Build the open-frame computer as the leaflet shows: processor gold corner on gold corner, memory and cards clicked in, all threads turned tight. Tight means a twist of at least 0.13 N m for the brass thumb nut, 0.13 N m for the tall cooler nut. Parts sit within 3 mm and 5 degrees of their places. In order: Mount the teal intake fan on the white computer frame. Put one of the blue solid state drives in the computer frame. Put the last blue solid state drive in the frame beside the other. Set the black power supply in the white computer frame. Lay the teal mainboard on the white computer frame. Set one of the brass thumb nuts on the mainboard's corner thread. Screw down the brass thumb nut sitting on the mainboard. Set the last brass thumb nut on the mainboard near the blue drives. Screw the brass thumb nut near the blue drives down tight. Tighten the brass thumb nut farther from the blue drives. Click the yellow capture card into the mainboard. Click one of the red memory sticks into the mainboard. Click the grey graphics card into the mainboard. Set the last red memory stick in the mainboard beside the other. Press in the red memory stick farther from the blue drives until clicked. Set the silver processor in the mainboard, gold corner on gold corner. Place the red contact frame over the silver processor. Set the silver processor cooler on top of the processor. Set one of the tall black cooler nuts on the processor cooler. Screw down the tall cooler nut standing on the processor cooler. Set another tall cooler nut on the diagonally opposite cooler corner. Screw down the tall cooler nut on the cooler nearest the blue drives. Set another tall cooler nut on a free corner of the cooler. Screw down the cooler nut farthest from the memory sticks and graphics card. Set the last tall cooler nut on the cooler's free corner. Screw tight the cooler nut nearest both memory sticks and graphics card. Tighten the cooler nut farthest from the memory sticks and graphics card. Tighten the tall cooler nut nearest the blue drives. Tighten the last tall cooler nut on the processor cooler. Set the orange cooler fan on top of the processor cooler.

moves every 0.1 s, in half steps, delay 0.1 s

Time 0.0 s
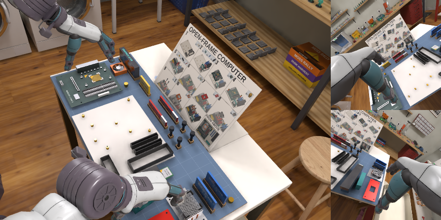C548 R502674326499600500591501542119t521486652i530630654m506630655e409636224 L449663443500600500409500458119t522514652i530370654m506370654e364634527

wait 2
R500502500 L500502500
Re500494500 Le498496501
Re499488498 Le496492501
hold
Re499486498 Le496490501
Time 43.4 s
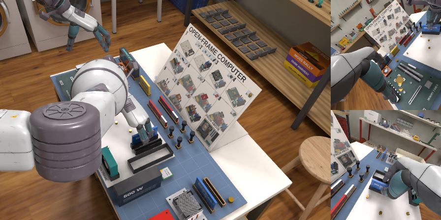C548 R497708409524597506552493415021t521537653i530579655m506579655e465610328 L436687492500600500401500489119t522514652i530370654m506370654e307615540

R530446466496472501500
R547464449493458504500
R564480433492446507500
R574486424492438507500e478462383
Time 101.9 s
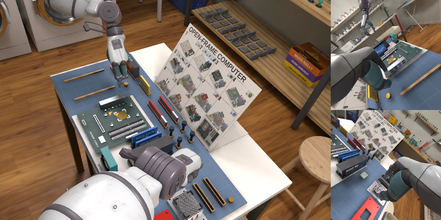C548 R523687349500600499567501575048t522524654i530592655m506592655e436598246 L469708473507599487465515593017t521469653i523416655m508446593e354630526

L518502532514508506500t500500499i500501500m500499500e533480484
L517502528512506505500t500496499i500504499m500500499e531480485
L516500527511506503500t499503501i499495501m500500502
L512502521509506504500
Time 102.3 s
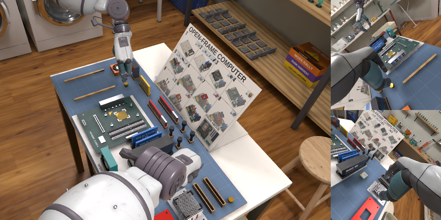C548 R523687349500600499567501575048t522524654i530592655m506592655e436598246 L472709480503600495470506595011t522465652i523421654m509446592e361627523

L509504518507504504500
L508508514507502502500
L507512510505502503500
L504518505502502501500
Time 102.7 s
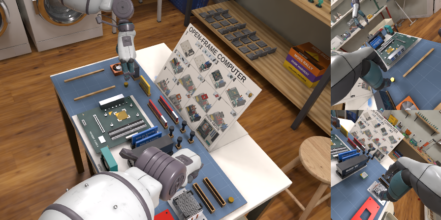C548 R523687349500600499567501575048t522524654i530592655m506592655e436598246 L474711484500600499472501596015t521467653i523417655m509446593e364627521

L501522504
L501524502502500499500
L500522500
L500520500
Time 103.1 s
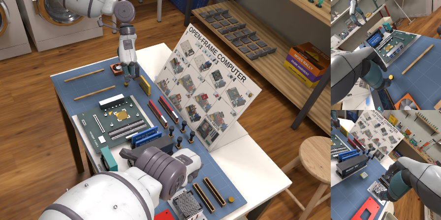C548 R523687349500600499567501575048t522524654i530592655m506592655e436598246 L474715484500600500473500596015t521467653i523417655m509446593e365630520

L500516500
L502510499
L502506499
L500502500
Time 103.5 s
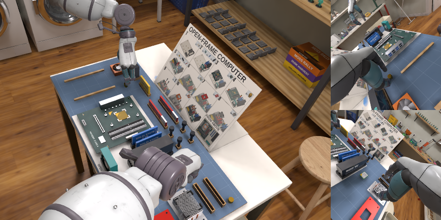C548 R523687349500600499567501575048t522524654i530592655m506592655e436598246 L474718484500600500473500596015t521467653i523417655m509446593e365631519

hold
hold
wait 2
L499510498e506498498
L499522498
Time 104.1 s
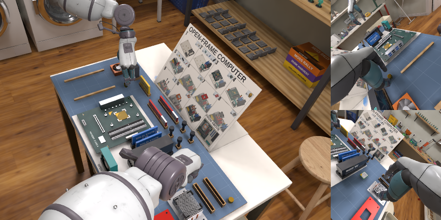C548 R523687349500600499567501575048t522524654i530592655m506592655e436598246 L474719484500600500473500596015t521467653i523417655m509446593e365631519

L499528498
L500526500
L500516500
hold
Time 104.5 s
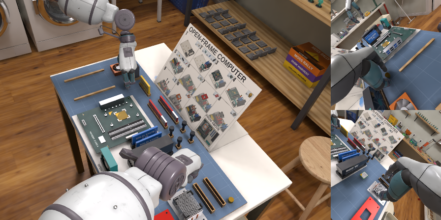C548 R523687349500600499567501575048t522524654i530592655m506592655e436598246 L474724484500600500473500596015t521467653i523417655m509446593e366634518

hold
hold
Lt500496500i500503500
Lt500495500i500504500
Lt500495500i500505500
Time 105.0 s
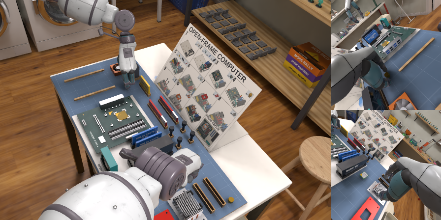C548 R523687349500600499567501575048t522524654i530592655m506592655e436598246 L474724484500600500473500596013t521465653i523418655m509446593e366634518

Lt500496500i501505500
Lt500496500i501505500
Lt500496500i501505500
Lt500496500i500502500
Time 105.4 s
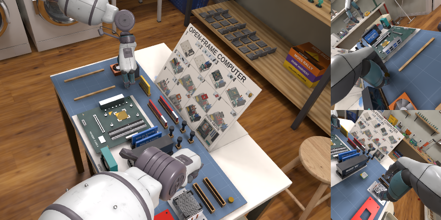C548 R523687349500600499567501575048t522524654i530592655m506592655e436598246 L474724484500600500473500596005t521460653i524424655m509446593e366634518

Lt500498499i500503499
Lt501495498i501506498m500500497
Lt501492497i502510497m500501496
hold
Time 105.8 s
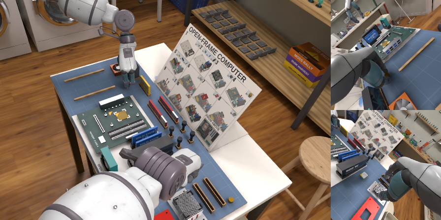C548 R523687349500600499567501575048t522524654i530592655m506592655e436598246 L474724484500600500473500596003t521459653i524425655m509446591e366634518

Lt501492498m500500496
Lm500500496
Lm500500496
Lm500500496
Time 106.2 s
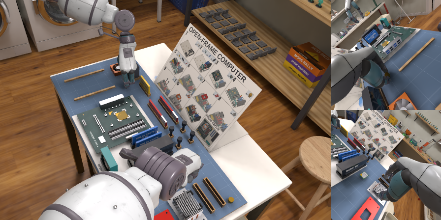C548 R523687349500600499567501575048t522524654i530592655m506592655e436598246 L474724484500600500473500596003t521459653i525425655m509446586e366634518

L500494500
L500482500m500500496
L497462497500502500500
L490440488500504500500m500499497e491464513
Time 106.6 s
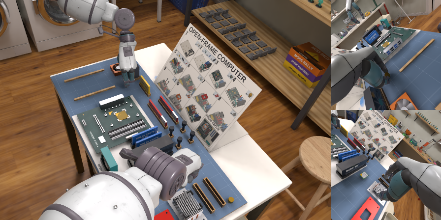C548 R523687349500600499567501575048t522524654i530592655m506592655e436598246 L473720484500600500473500596003t521459653i525425655m509446581e365632519

L478434473500508500500e486460517
L459446452500516500500e480468518
L439468428499524502500m500499499e478480517
L426480409499530502500e481484514
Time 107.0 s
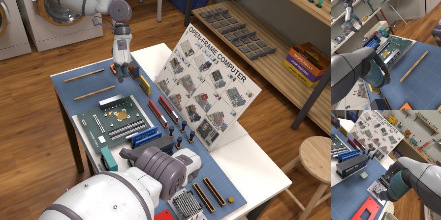C548 R523687349500600499567501575048t522524654i530592655m506592655e436598246 L465709474501600500484500599003t521459653i525425655m509445580e361625523

L419484401498532501500e484486511
L416484398498534501500e488490508
L416484399499534502500e500492500
L422486406499532502500e502494499
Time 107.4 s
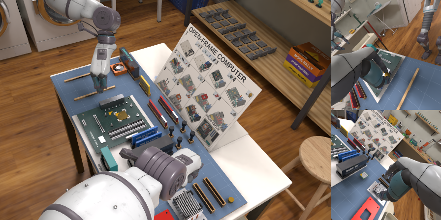C548 R523687349500600499567501575048t522524654i530592655m506592655e436598246 L448705452501600500508500600004t521459653i525425655m509444579e358622525

L435492419499528502500e509496495
L448504436499522502500
L467520458499514502500
L483548478
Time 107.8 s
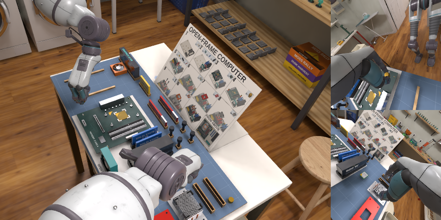C548 R523686349500600499567501575048t522524654i530592655m506592655e436598246 L438705438500600500524500597004t521459653i525425655m509444579e360622524

L494558493498502501500e508526491
L499546498e507518494
L502524499500500500500e503510497
L498512501
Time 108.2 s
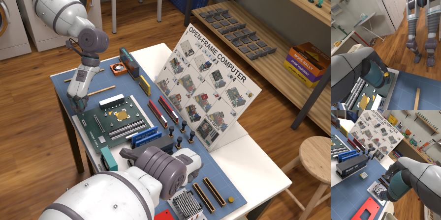C548 R523687349500600499567501575048t522524654i530592655m506592655e436598246 L437714437500600499524501597004t521459653i525425655m509444579e361626523

hold
hold
hold
hold
hold
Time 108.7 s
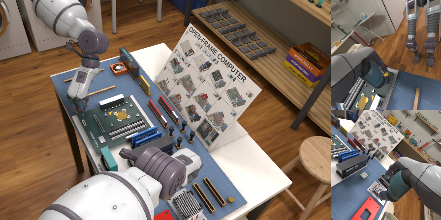C548 R523687349500600499567501575048t522524654i530592655m506592655e436598246 L437715437500600499524501597004t521459653i525425655m509444579e361627523

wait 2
Lt502492498
hold
L502502499
L504508499499502498500
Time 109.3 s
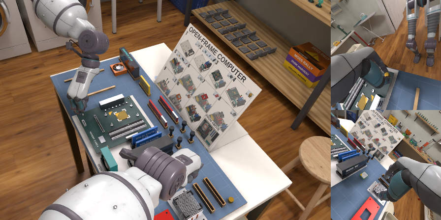C548 R523687349500600499567501575048t522524654i530592655m506592655e436598246 L437715437500600499524501597004t522459653i525425655m509444579e361627523

L503512497498504499500
L501512498498504501500
L501508498500512500500
L501504498499530498500
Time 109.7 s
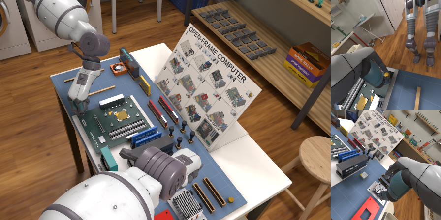C548 R523687349500600499567501575048t522524654i530592655m506592655e436598246 L437717437500600498527502596004t522459653i525425655m509444579e362629522

L499502498499546498500e538500474
L500502500500560500500
L501500502502562499500
L501500502502554501500e546496466
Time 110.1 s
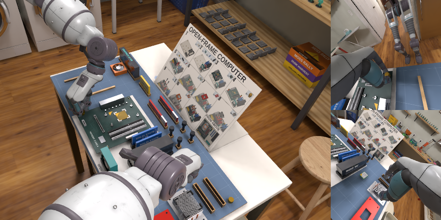C548 R523687349500600499567501574048t522524654i530592655m506592655e436598246 L437718437501600497564502577003t522458653i524425655m509444579e371630516

L501498502502540501500
L501494502502524501500
L501492502502512499500
L501492502
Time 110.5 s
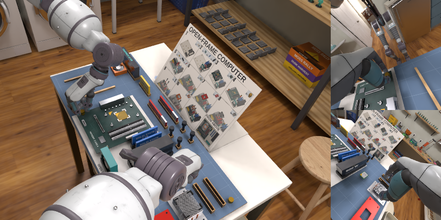C548 R523687349500600499567501575048t522524654i530592655m506592655e436598246 L437717437500600497578502562003t522458653i524424655m509444579e376630512

hold
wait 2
L500500500500500500500
hold
hold
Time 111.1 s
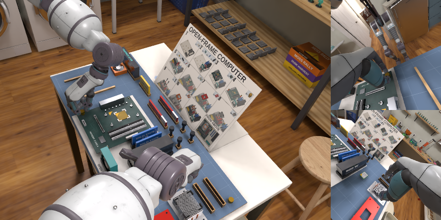C548 R523687349500600499567501575048t522524654i530592655m506592655e436598246 L437717437500600498579501561003t522457652i524424655m509444579e376629512

hold
L500500500
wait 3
Lt501496499i501508498
Lt500499499i500503499
Lt500501500i500499500
hold
Lt500501500i500499500
Li500499500
Lt500502500i500498500
hold
Lm500501502
Lt500502501m500501507
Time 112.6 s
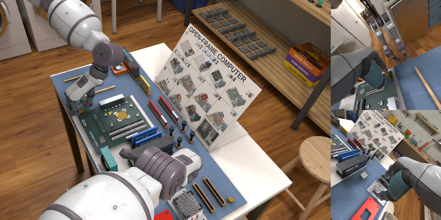C548 R523687349500600499567501575048t522524654i530592655m506592655e436598246 L437717437500600498579501562008t522461653i524421655m509444579e376629512

Li499500500m500500507
L499500502501496502500m500500508
L502500501503492503500m500500503
L521500494t500501500m500500503
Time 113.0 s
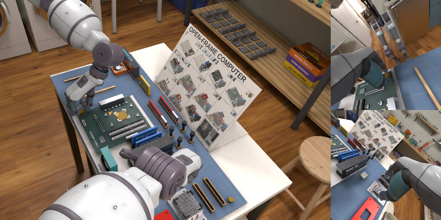C548 R523687349500600499567501575048t522524654i530592655m506592655e436598246 L437717437499600498577502564009t522462653i523420655m509445588e376629512

L536500489m500500503
L532502501
L516502518i500502499m500500503
L494500516i500501499
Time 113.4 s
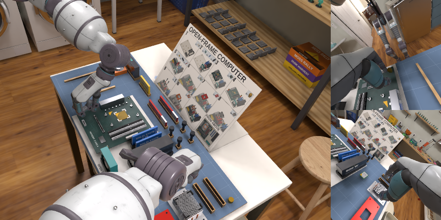C548 R523687349500600499567501575048t522524654i530592655m506592655e436598246 L443717437499600499577502564011t522463653i523418656m509445591e380630509

L481498508e487490512
L474500512i501505499
L480498523i501506499
L492502529i501509499
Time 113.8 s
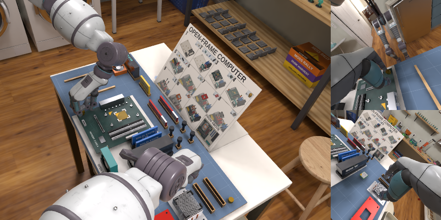C548 R523687349500600499567501575048t522524654i530592655m506592655e436598246 L439717438499600499576502565013t522463653i522414656m509445592e377629511

L502500529i502511498
L487502514i502514497
L467502495i502516497e480494518
L459500473i501511497e487494512
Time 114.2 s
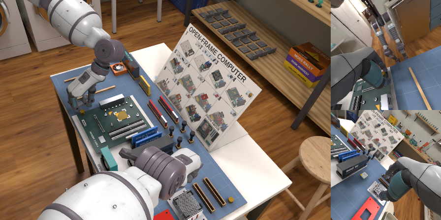C548 R523687350500600499567501575048t522524654i530592655m506592655e436598246 L435717441499600499577502564008t522463653i524425654m509445592e373629514

L466498462i500499500e497498503
L492498473i499494501
L514500492i499493502
L522502491t496495499
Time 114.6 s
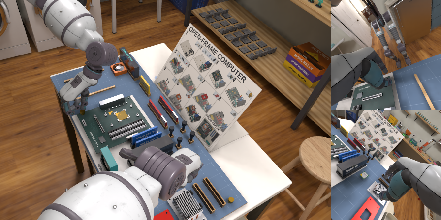C548 R523686349501600499567501575048t522524654i530592655m506592655e436598246 L432717436499600499576501564012t526467654i524424654m509445592e373629514

L522502481t494496499
L508502471t493496499
L497500470t494494498
L513500488t497492498e515500487
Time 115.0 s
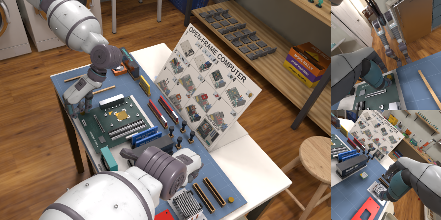C548 R523687349500600499567501575048t522524654i530592655m506592655e436598246 L435717432499600499577501564013t518467654i523421655m509445592e377630511

L536498508t500492498e518496484
L543498531t502498500e512496490
L531502541t503502501e500498500
L506502527
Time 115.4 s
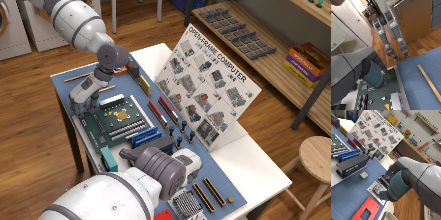C548 R523687349500600499567501575048t522524654i530592655m506592655e436598246 L442717437499600498577502564009t520461653i523418655m509445592e380630509

L486500510
L477502513i501506499
L479502521t500501500i501507499
L493502527i501509498
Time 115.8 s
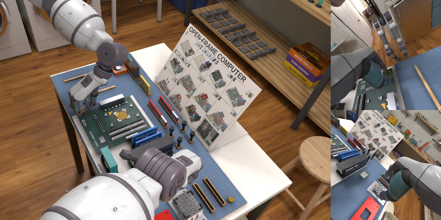C548 R523687349500600499567501575048t522524654i530592655m506592655e436598246 L439717438499600499576502565012t521463653i522414656m509445592e377630512

L502502527i502511498
L487502514i502513497
L467500495i502516497e480492518
L459500473i501511497e487492512
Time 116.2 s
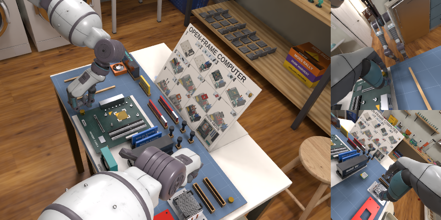C548 R523687349500600499567501575048t522524654i530592655m506592655e436598246 L435717441499600499577502564008t521463653i524425654m509445592e373629514

L466500462i500499500
L492500473i499494501
L514500492i499493502
L524502491t496495499
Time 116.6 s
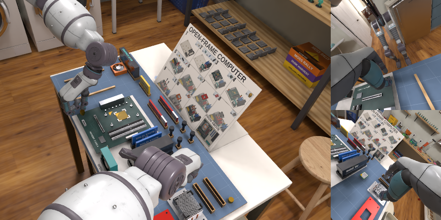C548 R523686349501600499567501575048t522524654i530592655m506592655e436598246 L433717437499600499576501564012t526466654i524422654m509445592e374629514

L521502479t495495499
L508500471t495495499
L498500471t495493498
L511498488t497491498e512496490
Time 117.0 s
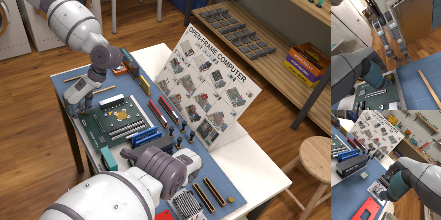C548 R523687349500600499567501575048t522524654i530592655m506592655e436598246 L436717432499600499577501564013t519467654i523421655m509445592e377630511

L534498509e518494484
L543498531t502497500e512496490
L533502540t502502501e502500499
L508502527e493498506
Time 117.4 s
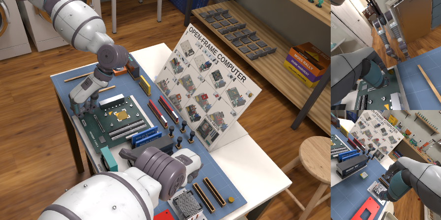C548 R523687349500600499567501575048t522524654i530592655m506592655e436598246 L442717436499600499577502564006t519460652i523420655m509445592e380630509

L486500510t502503500
L476502511t501502500i501507499
L479502521i501508499
L494502529i501509498
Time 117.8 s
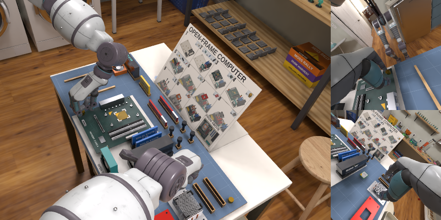C548 R523687349500600499567501575048t522524654i530592655m506592655e436598246 L439717438499600499576502564013t521463653i522414656m509445592e377629511

L502502527i502511498
L487502512i502514497
L467500495i502516497e480492518
L459500473i501512497e487494512
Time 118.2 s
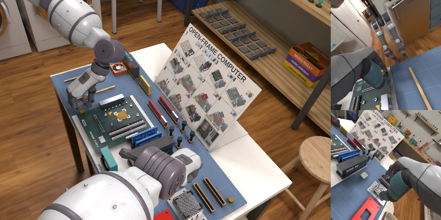C548 R523687349500600499567501575048t522524654i530592655m506592655e436598246 L435717441499600499577502564008t521463653i524425654m509445592e373629514

L466500462i500499500e497498503
L493500475i499494501
L514500492i499493502
L524502489t496495499
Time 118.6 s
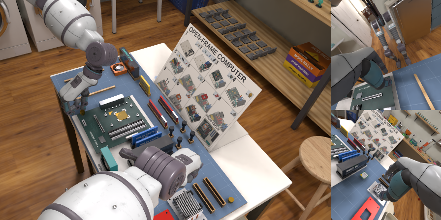C548 R523686349501600499567501575048t522524654i530592655m506592655e436598246 L433717437499600499576501564011t525466654i524423654m509445592e374629514

L521500479t495496499
L508500471t494495499i500499500
L498500471
L511500488t497492498
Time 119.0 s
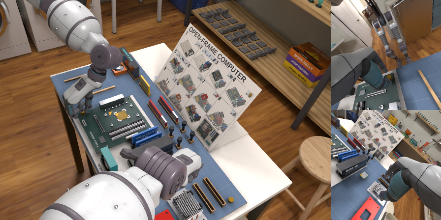C548 R523687349500600499567501575048t522524654i530592655m506592655e436598246 L436717433499600499577501564014t520468654i523421655m509445592e377630511

L533498505t501492499e518496484
L530498510t502497500
L514500504t502502501
hold
